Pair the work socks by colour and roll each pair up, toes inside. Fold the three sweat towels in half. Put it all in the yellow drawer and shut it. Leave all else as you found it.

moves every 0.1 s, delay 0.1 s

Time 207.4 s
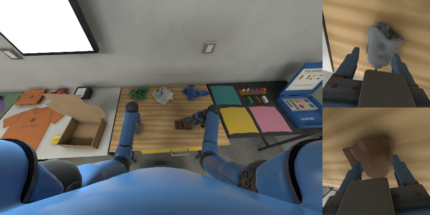C556 R564702348459591506590542486069e564650268 L449691340482598500598518502072e451652263 E500556

R495509501
R495506500
hold
R499500500
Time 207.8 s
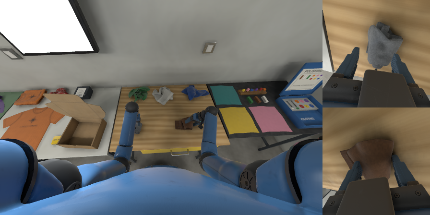C556 R562705348459591506590542486069e563650268 L449691340482598500598518502072e451652263 E500556

hold
R500500500
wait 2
R499499500500500500490
R498499500500500500490
R498499500500500500490
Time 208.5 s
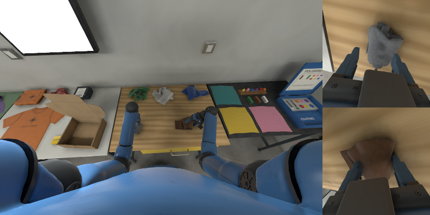C556 R562705348459591506590542486069e563650268 L449691341482598500598518502072e451652263 E500556

R498499500
R498499500
R498499500500500500490
R499499500500500500490
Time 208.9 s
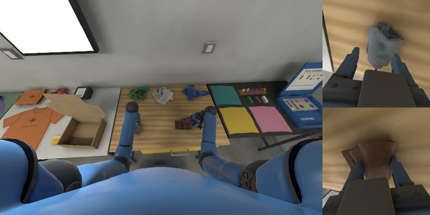C556 R561705348459591506590541486059e563650268 L449691340482598500598518502072e451652263 E500556

R499499500500500500490
R498499500500500500490
R498499500500500501490
R498499500500500501490
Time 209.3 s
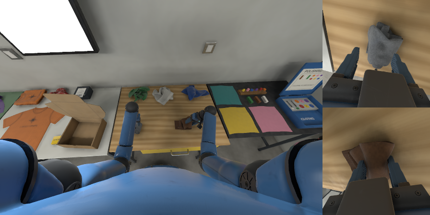C556 R561704348459591506590541486043e563650268 L449691341482598500598518502072e451652263 E500556

R499499500500500500490
R499499500500500500490
R500500500500500500490
R500500500500500500490
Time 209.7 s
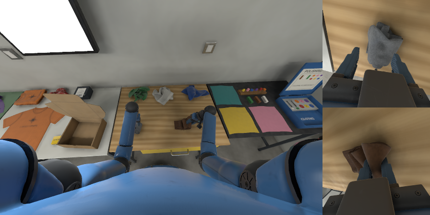C556 R560704348458591506590542486024e563650268 L449691341482598500598518502072e451652263 E500556

R500500500500500500490
R500500500500500500492
R500500500500500500493
R500500500500500500493
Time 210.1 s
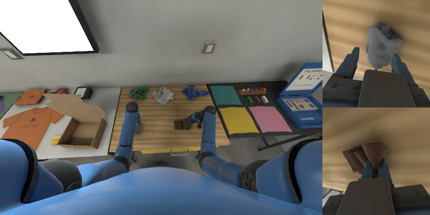C556 R560704348458591506590542486014e563650268 L449691341482598500598518502072e451652263 E500556

R500500500500500500493
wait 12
R502497500500500496500
R503493500499500492500
R504490499498499488500
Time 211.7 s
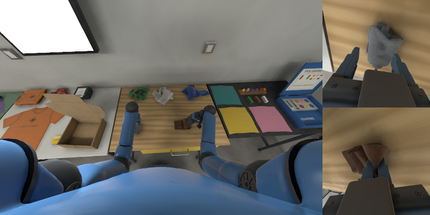C556 R561703348464593505592536486013e562650268 L449691340482598500598518502072e451652263 E500556

R505489499498499485500
R504491499498498483500
R502493499498498483500
R499495500499498483500
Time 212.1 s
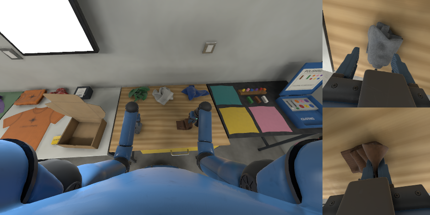C556 R562699348484599502598516487013e560650268 L449691341482598500598518502072e451652263 E500556

R495496501499498483500
R491496500499498483500
R489496500500498483500
R487497500500497483500
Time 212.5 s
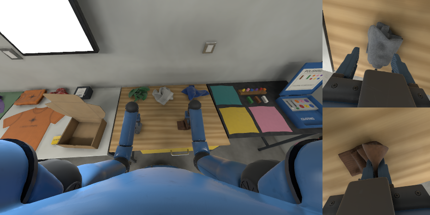C556 R560697348510599501599490490013e556650269 L449691340482598500598518502072e451652263 E500556

R487497500499497483500
R487497500499498483500
R488498499500497483500
R488500498500496483500
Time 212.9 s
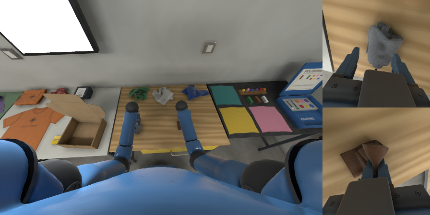C556 R554696348536593501593464494012e551650270 L449691341482598500598518502072e451652263 E500556

R488501498500495484500
R488501498501495484500
R488503498501495484500
R488505498501495484500
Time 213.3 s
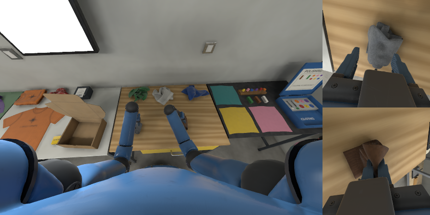C556 R549697347558581505582442500012e546649271 L449691341482598500598518502072e451652263 E500556

R489506498500495484500
R490508498500496483500
R490509499501496484500
R492509499501497488500
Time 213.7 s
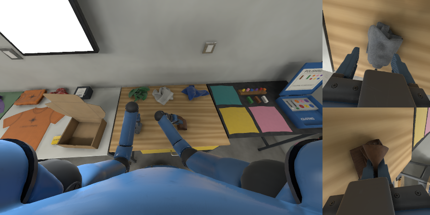C556 R543701347578562511562422505012e539647274 L449691340482598500598518502072e451652263 E500556

R495508499501498492500
R498504500500499496500
hold
R500500500500500500500
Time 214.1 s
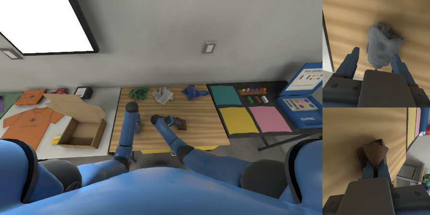C556 R542703347582556512556417505012e536645276 L449691341482598500598518502072e451652263 E500556

hold
hold
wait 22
R505498499500500501500
R510495497500501503500
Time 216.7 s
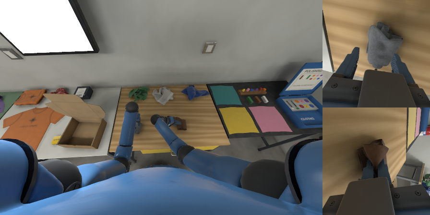C556 R542703347582556512556417505012e536645276 L449691341482598500598518502072e451652263 E500556

R516493495499502505500
R522492494499502506500
R527494493500502505500
R530497492500502503500
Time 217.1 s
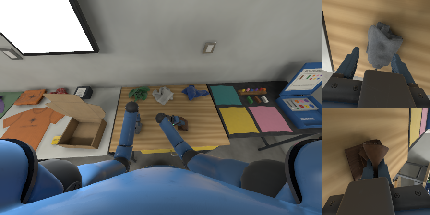C556 R550700344577563510563422504012e542648271 L449691340482598500598518502072e451652263 E500556

R534499490500501501500
R538499489500500501500
R541499488500500501500
R543499487500501501500
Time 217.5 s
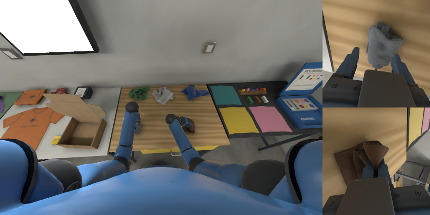C556 R568699339575566509566425503012e552652259 L449691340482598500598518502072e451652263 E500556

R545499486
R546499486500501500500
R546499486500501501500
R544499486
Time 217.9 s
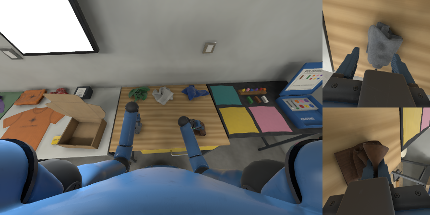C556 R589699333573568507568427502012e556653249 L449691341482598500598518502072e451652263 E500556

R542500486500500500500
R540500487500501501500
R536499488
R534500488
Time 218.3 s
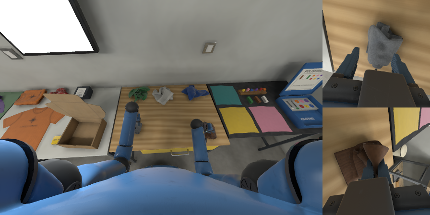C556 R605699327572569507569428502012e557653245 L449691341482598500598518502072e451652263 E500556

R532500488500500499500
R530499488500500498500
R525499489500500497500
R518500492500500497500
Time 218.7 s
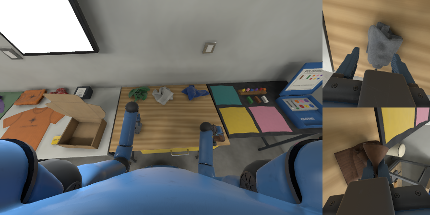C556 R620699321573568507568426502012e555653241 L449691341482598500598518502072e451652263 E500556

R508501495500500495500
R499502498500499492500
R490505499501498491500
R485507499501498492500
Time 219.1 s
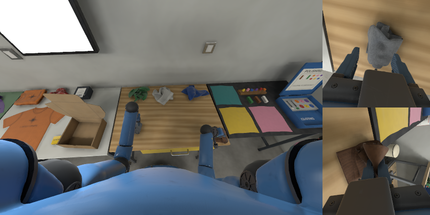C556 R621700320579561507561421502012e555653239 L449691340482598500598518502072e451652263 E500556

R485506499500498494500
R487504499500499496500
R492503499500499498500
hold
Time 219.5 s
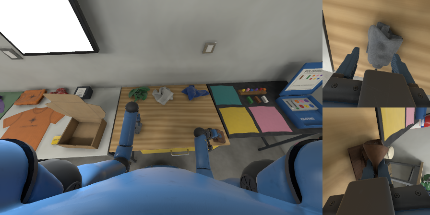C556 R615702320583554510554416503012e556653237 L449691341482598500598518502072e451652263 E500556

hold
hold
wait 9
R498500500500500499500
R495501500
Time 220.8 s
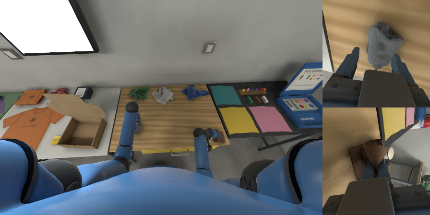C556 R614703320583554510554416503012e556653236 L449691341482598500598518502072e451652263 E500556

R494501500500500498500
R495500499
R497500500
R499500500
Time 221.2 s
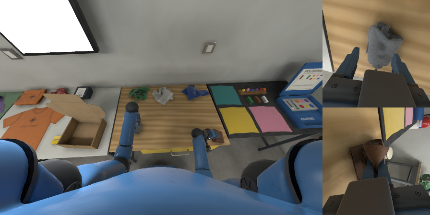C556 R612703320584553510553415503012e556653236 L449691341482598500598518502072e451652263 E500556

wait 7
R500499500500500500510
R502497500500500500507
R503495500500500500520
R504494500
